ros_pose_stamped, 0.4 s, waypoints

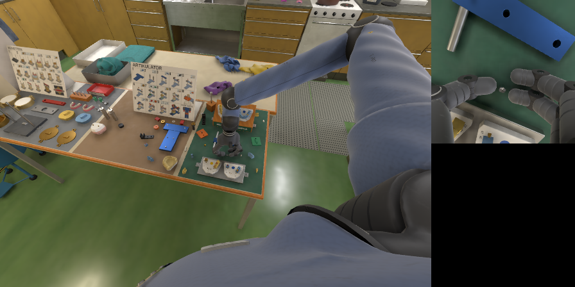R 609 -271 2, 0 1 -100, -16 -99 -1, 17, tips 0 -21 159, 15 19 160, -15 19 160. Base. Head -20 52. Camera 127 -33 788, 58 -21 -79, -34 -94 0
pose: {position: {x: 0.6091, y: -0.2708, z: 0.0021}, orientation: {x: -0.997, y: 0.078, z: -0.002, w: 0.006}}
gripper: {position: 0.0171}
thumb: {thumb_x: 0.0000, thumb_y: -0.0207, thumb_z: 0.1586}
index: {index_x: 0.0152, index_y: 0.0191, index_z: 0.1599}
middle: {middle_x: -0.0152, middle_y: 0.0187, middle_z: 0.1596}
base: {forward: 0.0000, left: 0.0000, turn_left: 0.000}
head: {pan: -0.349, tilt: 0.907}

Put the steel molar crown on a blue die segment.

pose: {position: {x: 0.6087, y: -0.2705, z: 0.0008}, orientation: {x: -0.997, y: 0.078, z: -0.001, w: 0.007}}
gripper: {position: 0.0053}
thumb: {thumb_x: 0.0000, thumb_y: -0.0144, thumb_z: 0.1585}
index: {index_x: 0.0152, index_y: 0.0125, index_z: 0.1597}
middle: {middle_x: -0.0152, middle_y: 0.0131, middle_z: 0.1596}
